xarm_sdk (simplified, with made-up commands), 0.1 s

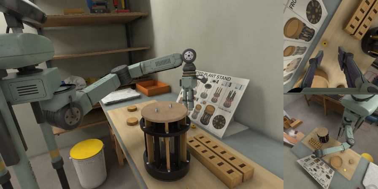R 803 21 944, -8 -17 -98, -78 -60 17, 44. Base. Camera 382 -645 1272, 24 92 -31, 96 -28 -9
arm.set_servo_cartesian([802.9, 20.6, 944.3, 170.2, -4.8, -51.6])
arm.set_gripper_position(315)
base.move(0.0, 0.0, 0.0)

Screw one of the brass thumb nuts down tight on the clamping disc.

arm.set_servo_cartesian([816.5, 10.2, 904.3, 177.3, -1.6, -59.0])
